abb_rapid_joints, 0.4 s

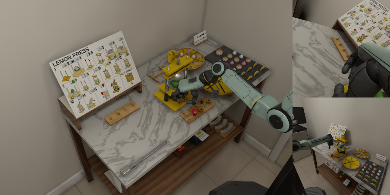R joints 57 2 92 36 -68 -56, 447 -329 128, 13 1 -99, 98 -13 13, 16, tips 23 32 129, 23 81 130, 8 53 89, -13 48 80. Torso joints 822. Base. Camera 604 616 1116, 2 -70 -71, -100 -2 -1
MoveAbsJ [57.5,2.4,91.8,36.3,-67.8,-55.8], vmax, fine, tool0;
g_MoveTo 15.8;
Set_thumb [22.6,32.0,128.6];
Set_index [22.9,81.1,130.4];
Set_middle [7.6,52.7,89.5];
Set_ring [-13.3,48.5,79.7];
Set_torso [822.0];
Set_base [0.0,0.0,0.0];

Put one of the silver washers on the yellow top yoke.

MoveAbsJ [60.1,5.0,78.4,37.1,-69.8,-70.8], vmax, fine, tool0;
g_MoveTo 11.0;
Set_thumb [22.5,34.7,127.3];
Set_index [24.2,72.2,128.5];
Set_middle [7.6,52.6,88.4];
Set_ring [-13.3,48.4,78.9];
Set_base [0.1,0.0,0.0];
